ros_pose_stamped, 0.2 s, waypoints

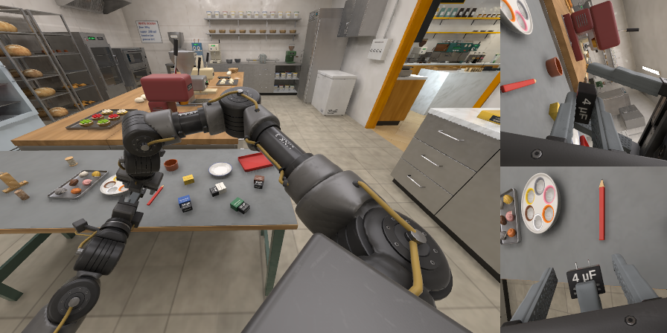R 682 -110 987, 60 11 -79, -55 -67 -50, 67. L 669 -94 979, 78 -63 0, -31 -39 87, 19. Camera 111 -62 1390, 56 -58 -59, -72 -69 0
right_pose: {position: {x: 0.6818, y: -0.1104, z: 0.9870}, orientation: {x: -0.873, y: 0.366, z: -0.271, w: 0.174}}
right_gripper: {position: 0.0672}
left_pose: {position: {x: 0.6687, y: -0.0939, z: 0.9789}, orientation: {x: 0.696, y: 0.128, z: 0.458, w: 0.538}}
left_gripper: {position: 0.0187}

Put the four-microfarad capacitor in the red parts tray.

right_pose: {position: {x: 0.6737, y: -0.1033, z: 0.9858}, orientation: {x: -0.874, y: 0.366, z: -0.268, w: 0.175}}
left_pose: {position: {x: 0.6688, y: -0.0944, z: 0.9788}, orientation: {x: 0.696, y: 0.128, z: 0.458, w: 0.538}}
left_gripper: {position: 0.0003}
